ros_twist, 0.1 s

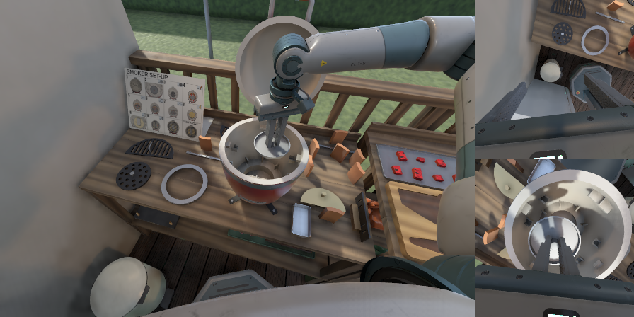R 514 -187 282, 0 0 -100, -11 99 0, 17. L 515 448 552, 0 0 -100, 0 -100 0, 128. Base. Head -9 52. Camera 129 -11 723, 61 -10 -79, -16 -99 0

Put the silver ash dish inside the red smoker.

right_twist: {linear: {x: -0.001, y: 0.050, z: -0.269}, angular: {x: 0.00, y: 0.00, z: 0.00}}
right_gripper: {position: 0.000}
left_twist: {linear: {x: 0.000, y: 0.000, z: 0.000}, angular: {x: 0.00, y: 0.00, z: 0.00}}
left_gripper: {position: 0.128}
cmd_vel: {linear: {x: 0.000, y: 0.000}, angular: {z: 0.00}}
head: {pan: 0.00, tilt: 0.00}
